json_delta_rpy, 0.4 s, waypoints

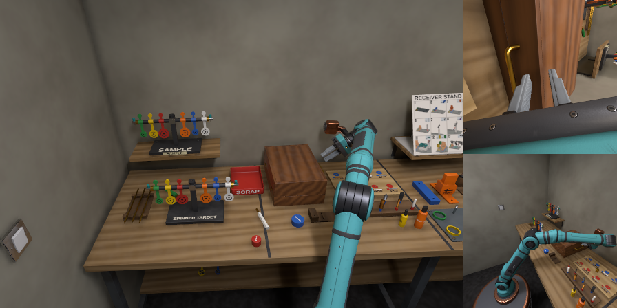R 613 -550 164, 35 73 -59, 13 59 80, 29. Base. Camera -215 454 939, 74 -42 -52, -51 -86 -4

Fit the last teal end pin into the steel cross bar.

{"arm": {"position": {"x": -7.8, "y": -36.3, "z": -53.0}, "rotation": {"roll": 8.3, "pitch": 3.1, "yaw": -6.9}}, "base": {"forward": 0.1, "left": 0.1, "turn_left": 0.0}}
